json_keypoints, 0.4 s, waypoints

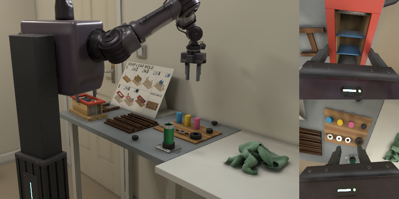R 542 -318 271, 0 0 -100, 0 -100 0, 43. L 489 320 93, 0 -1 -100, -94 35 0, 99. Base. Camera -869 -960 570, 82 51 -25, 53 -85 0
{"right": {"points": [542.9, -317.8, 391.3, 542.4, -286.6, 271.2, 542.5, -349.2, 271.3]}, "left": {"points": [488.7, 320.7, 213.4, 433.2, 340.8, 93.1, 545.0, 299.5, 93.6]}, "base": [0.0, 0.0, 0.000]}

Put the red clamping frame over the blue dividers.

{"right": {"points": [542.3, -318.4, 391.2, 542.2, -287.1, 271.2, 542.3, -349.7, 271.2]}, "left": {"points": [487.6, 323.6, 213.0, 436.8, 341.9, 92.7, 539.4, 304.2, 93.3]}, "base": [0.0, 0.5, 0.000]}
